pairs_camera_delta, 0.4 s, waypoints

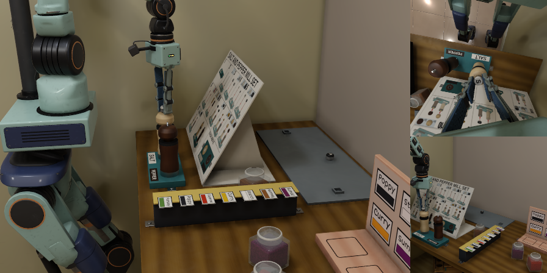R -117 -90 1387, 1 94 35, -56 -28 78, 22. Base. Camera 599, -1 -93 -36

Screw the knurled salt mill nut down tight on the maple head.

rotation rx=+0.0 ry=+0.0 rz=+0.1 grip=+10 | base forward=+0 left=+0 turn_left=+0.0
